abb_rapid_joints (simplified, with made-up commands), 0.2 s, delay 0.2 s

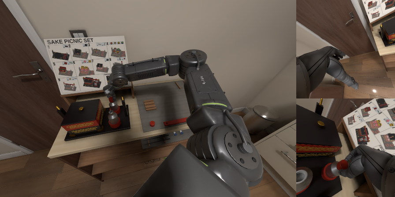R joints 106 52 -110 107 70 -52 50, 564 -181 943, 0 2 -100, 97 26 1, 15, tips 11 20 105, 12 56 105, 5 38 53, -9 36 47, -18 35 43. L joints 9 117 19 114 108 -70 32, 428 342 1162, 0 0 -100, -100 0 0, 81, tips 13 10 103, 18 -89 104, 3 -90 105, -11 -90 102, -24 -88 86. Torso joints 653. Base. Head -42 43. Camera 114 -56 1329, 54 -50 -68, -67 -74 0
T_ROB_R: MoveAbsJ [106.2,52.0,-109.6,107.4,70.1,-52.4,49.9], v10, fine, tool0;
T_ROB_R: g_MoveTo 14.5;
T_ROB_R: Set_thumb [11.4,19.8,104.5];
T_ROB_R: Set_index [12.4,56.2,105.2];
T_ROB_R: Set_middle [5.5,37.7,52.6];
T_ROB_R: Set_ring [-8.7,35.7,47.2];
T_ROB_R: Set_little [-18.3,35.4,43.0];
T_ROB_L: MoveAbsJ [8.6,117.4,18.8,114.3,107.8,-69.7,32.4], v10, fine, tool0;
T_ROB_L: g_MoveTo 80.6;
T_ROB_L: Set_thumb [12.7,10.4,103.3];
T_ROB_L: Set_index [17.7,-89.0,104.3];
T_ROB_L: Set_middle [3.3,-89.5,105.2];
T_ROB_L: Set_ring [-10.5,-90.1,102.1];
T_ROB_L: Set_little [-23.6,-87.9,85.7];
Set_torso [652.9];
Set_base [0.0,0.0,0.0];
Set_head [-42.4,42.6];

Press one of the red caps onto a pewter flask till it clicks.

T_ROB_R: MoveAbsJ [105.5,51.9,-109.8,107.5,69.2,-52.0,50.4], v20, fine, tool0;
T_ROB_R: g_MoveTo 0.5;
T_ROB_R: Set_thumb [15.6,51.8,91.5];
T_ROB_R: Set_index [18.4,26.1,91.2];
T_ROB_R: Set_middle [5.5,37.7,53.6];
T_ROB_R: Set_ring [-8.4,35.4,47.4];
T_ROB_R: Set_little [-18.3,34.4,43.0];
Set_head [-42.3,42.6];
